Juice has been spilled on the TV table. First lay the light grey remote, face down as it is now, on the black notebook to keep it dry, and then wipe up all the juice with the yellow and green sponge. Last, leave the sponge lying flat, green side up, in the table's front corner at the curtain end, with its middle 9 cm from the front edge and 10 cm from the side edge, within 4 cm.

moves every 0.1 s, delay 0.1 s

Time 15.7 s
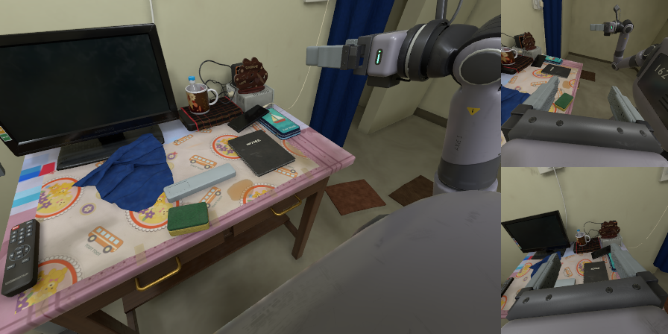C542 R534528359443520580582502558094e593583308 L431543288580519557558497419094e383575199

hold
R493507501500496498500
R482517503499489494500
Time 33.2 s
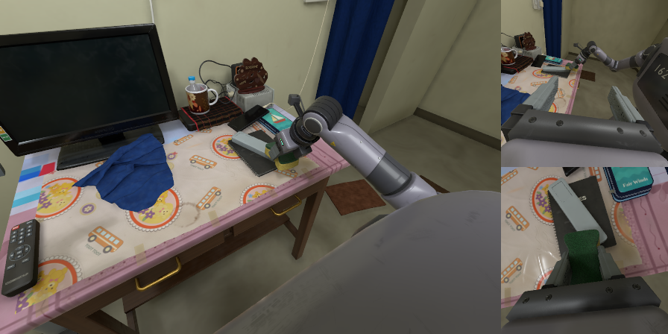C542 R525599378475583550590500544049e589585310 L431543288580519557558497419094e383575199

R542500533500506499500e512491499
R542500533501506499500e509492501
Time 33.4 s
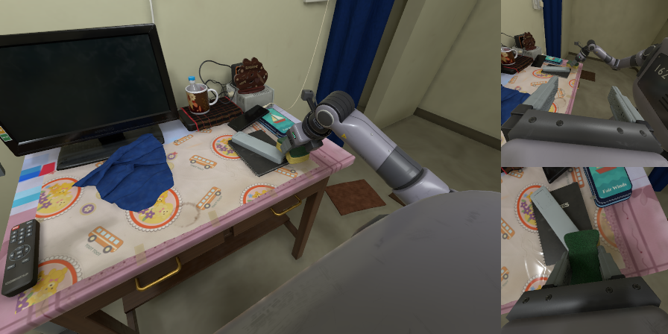C542 R534599385478583551592500540049e591582309 L431543288580519557558497419094e383575199

R541501533501506500500e507492502
R540504532500506500500e505492503
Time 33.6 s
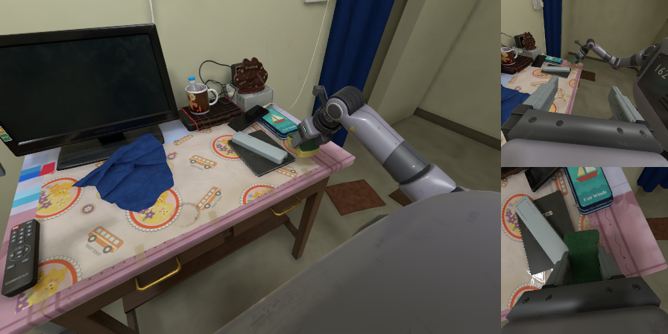C542 R542599392480583552593500536049e593581310 L431543288580519557558497419094e383575199

R535516527500505500500e502497501
R527526521500504500500
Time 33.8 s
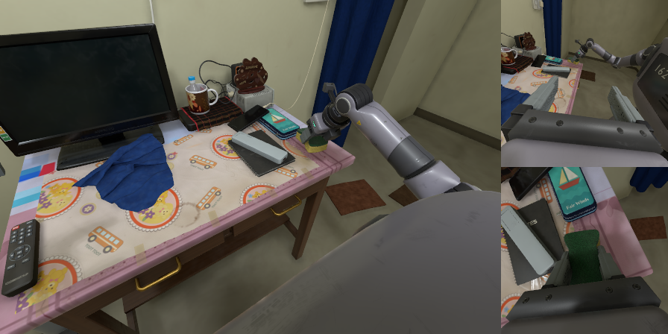C542 R550602399482583553595500532049e594580310 L431543288580519557558497419094e383575199

R515522511500503499500
hold
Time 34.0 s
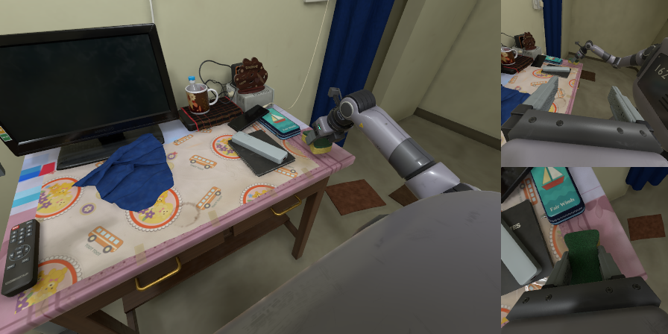C542 R554607401483583553595500530049e593580310 L431543288580519557558497419094e383575198

hold
hold
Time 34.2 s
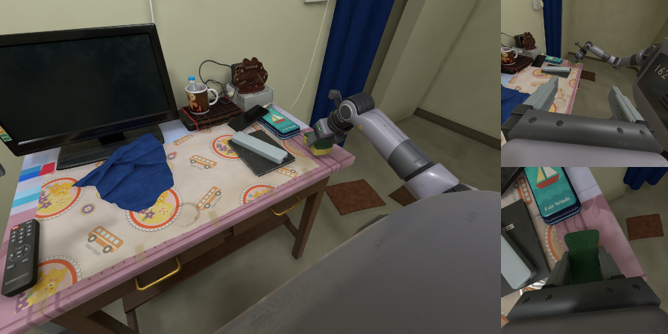C542 R554607401484583553595500530049e593580310 L431543288580519557558497419094e383575199

hold
hold
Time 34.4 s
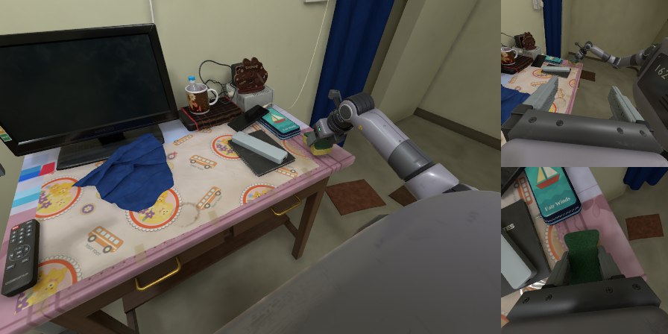C542 R554607401484583553595499530049e593580310 L431543288580519557558497419094e383575199

hold
R499500499
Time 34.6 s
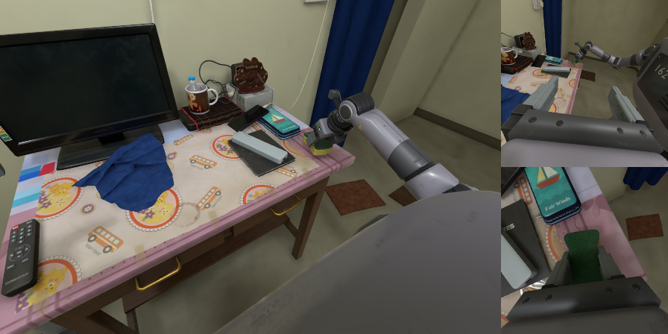C542 R554607401484583553595499530049e593580310 L431543288580519557558497419094e383575199

hold
hold
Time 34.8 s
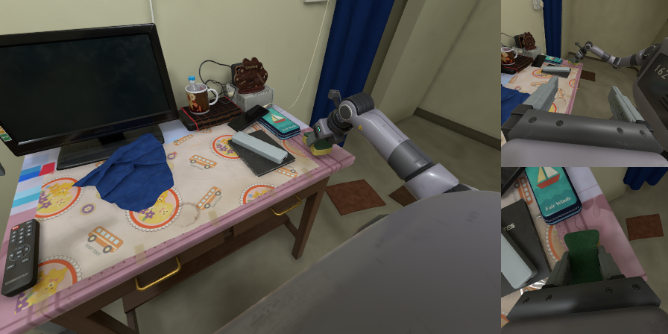C542 R553607401484583553595499530049e593580310 L431543288580519557558497419094e383575199

hold
R501507500501500501500
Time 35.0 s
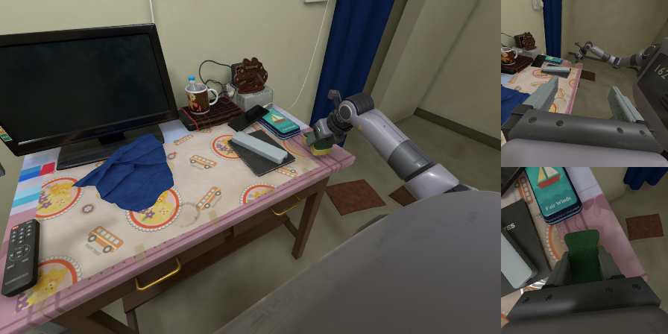C542 R553607401484583553595499530049e593580310 L431543288580519557558497419094e383575199

R501515500
R501518500
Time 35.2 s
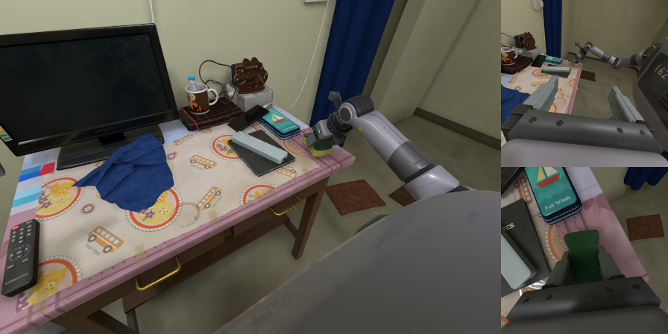C542 R554610401483583554595500530049e594582309 L431543288580519557558497419094e383575199

R500514501500500500536
R500508500
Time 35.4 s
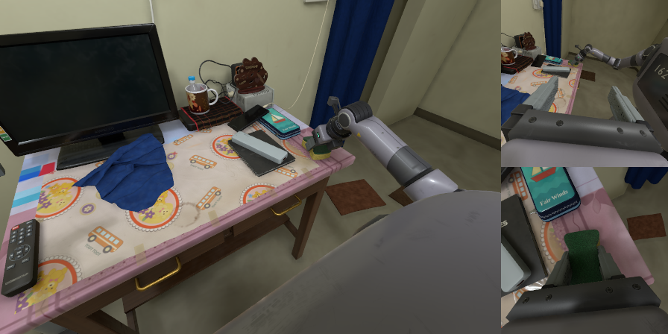C542 R554613401483583554595500530049e593582308 L431543288580519557558497419094e383575199

hold
hold
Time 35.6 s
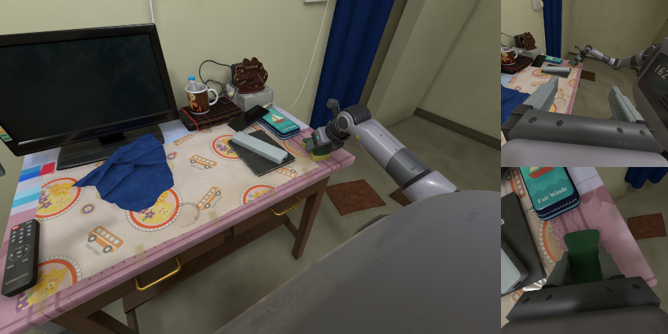C542 R554614401483583554595500530069e593583308 L431543288580519557558497419094e383575199

hold
hold
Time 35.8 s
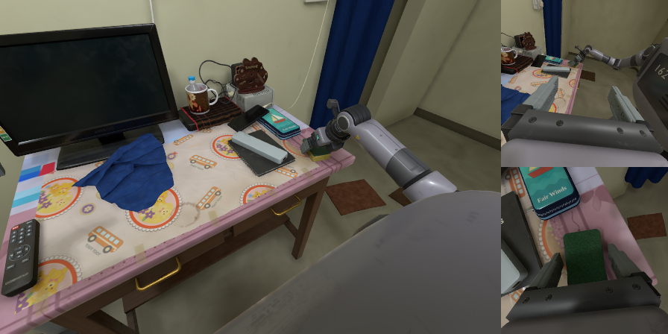C542 R554614401483583554595500530085e593583308 L431543288580519557558497419094e383575199

hold
hold
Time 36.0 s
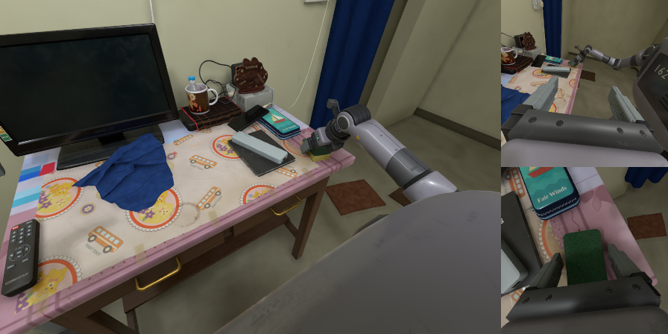C542 R554614401483583554595500530085e593583308 L431543288580519557558497419094e383575199

R502486494500500500503
R504471487500500500506
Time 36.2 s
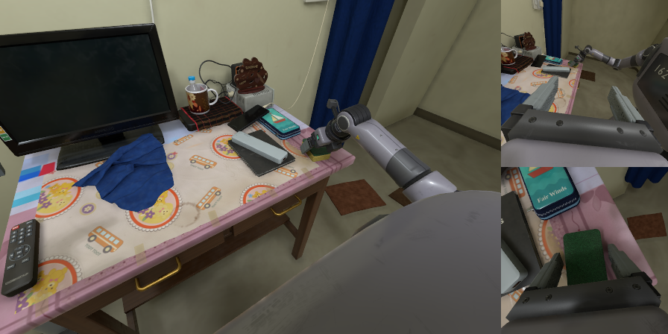C542 R554612400483583554596500530085e594582307 L431543288580519557558497419094e383575198

R506459481
R506456479500500500509e516488496
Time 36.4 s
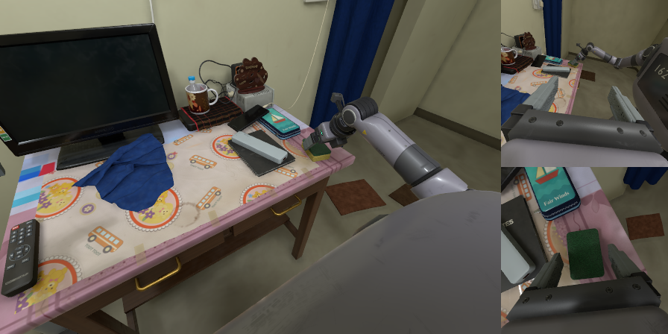C542 R555604396483583554596500530091e598579307 L431543288580519557558497419094e383575199

R506454478e513487498
R506456479e511487499
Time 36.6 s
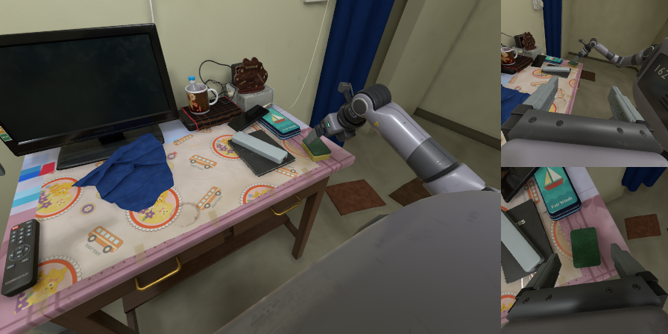C542 R557594392483582554596500530094e601577306 L431543288580519557558497419094e383575199

R504472487e507490500
hold
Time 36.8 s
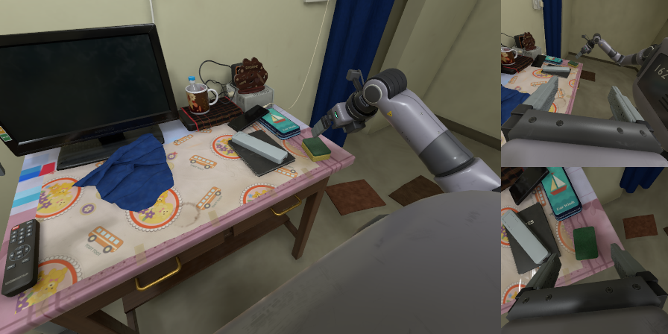C542 R558587389483582554596500530094e603575306 L431543288580519557558497419094e383575199

R500500500
R500500500
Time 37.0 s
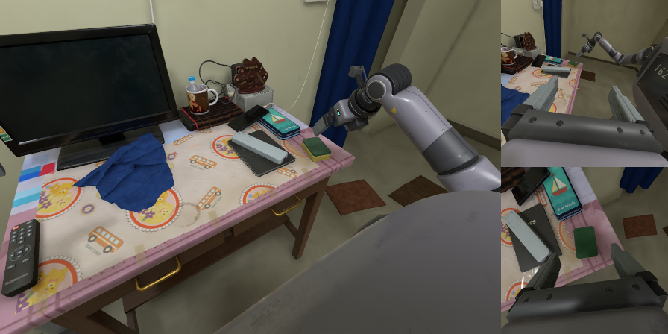C542 R558587388483583554596500530094e603574306 L431543288580519557558497419094e383575198

hold
hold
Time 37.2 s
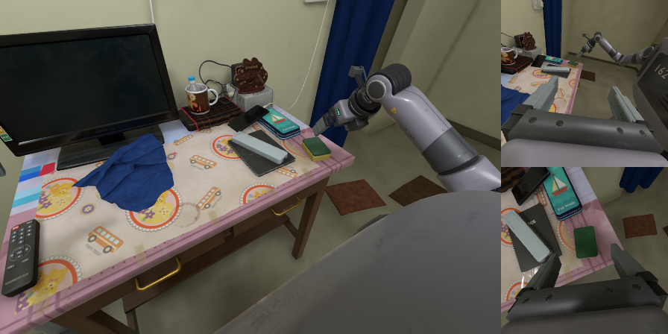C542 R558587388483583554596500530094e603574306 L431543288580519557558497419094e383575199

hold
hold
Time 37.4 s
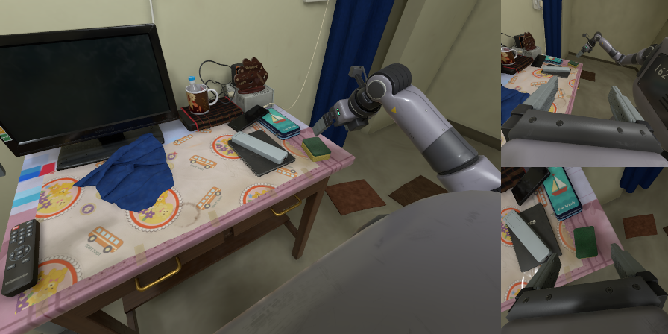C542 R558587388483583554596500530094e603574306 L431543288580519557558497419094e383575198

hold
hold
